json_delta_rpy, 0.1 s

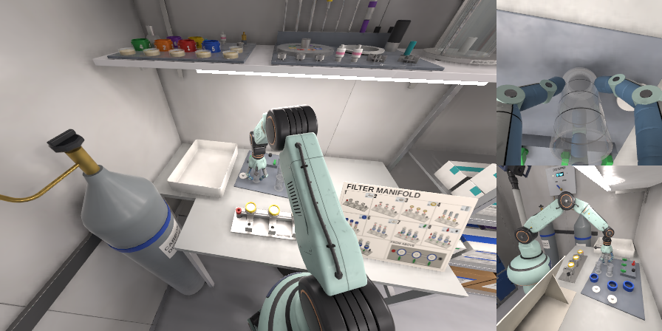R 562 -172 45, 0 0 -100, 91 42 0, 38, tips 0 -26 146, 24 14 146, -23 13 146. Base. Camera 41 170 724, 63 -35 -69, -48 -87 0

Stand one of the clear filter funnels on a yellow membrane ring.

{"arm": {"position": {"x": -1.9, "y": 1.6, "z": 3.9}, "grip": 0.16, "thumb": {"thumb_x": 0.0, "thumb_y": 1.5, "thumb_z": -0.7}, "index": {"index_x": -2.4, "index_y": -1.2, "index_z": -1.2}, "middle": {"middle_x": 2.0, "middle_y": -0.8, "middle_z": -0.8}}}
